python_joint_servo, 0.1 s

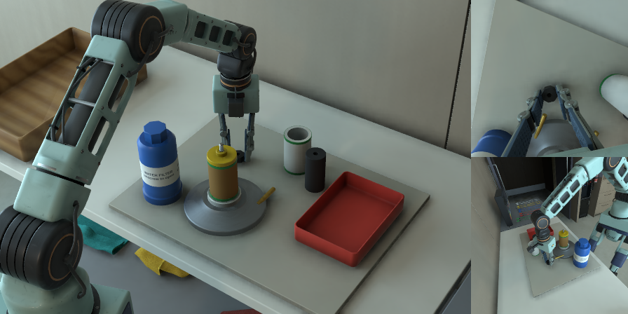R joints 11 50 -5 75 5 55 -32, 613 -138 39, -1 1 -100, 26 -97 -2, 29. Torso joints 366. Base. Camera -664 -538 1116, 74 23 -63, 27 -96 -4
arm.servo_j([0.187, 0.878, -0.083, 1.317, 0.091, 0.961, -0.555])
arm.gripper.move(0.029)
torso.move(0.366)
base.move(0.000, 0.000, 0.000)

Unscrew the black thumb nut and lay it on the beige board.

arm.gripper.move(0.043)
